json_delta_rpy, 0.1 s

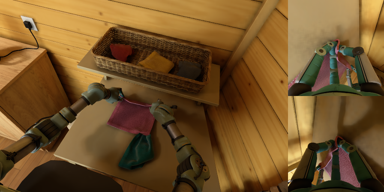R 713 -131 26, 63 23 -74, -77 9 -63, 0, tips 0 -12 146, 5 3 149, -4 1 148. L 713 87 26, 58 -34 -74, 81 11 58, 4, tips 0 9 144, 11 3 150, 8 -5 144. Base. Camera 118 -174 874, 60 13 -79, 29 -95 7

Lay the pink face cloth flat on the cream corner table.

{"right": {"position": {"x": 0.3, "y": 0.3, "z": 0.2}, "grip": 0.40, "middle": {"middle_x": -0.6, "middle_y": 0.4, "middle_z": 1.1}}, "left": {"position": {"x": 0.0, "y": 0.1, "z": 0.6}, "grip": 0.39, "middle": {"middle_x": -0.3, "middle_y": -1.4, "middle_z": 1.1}}}
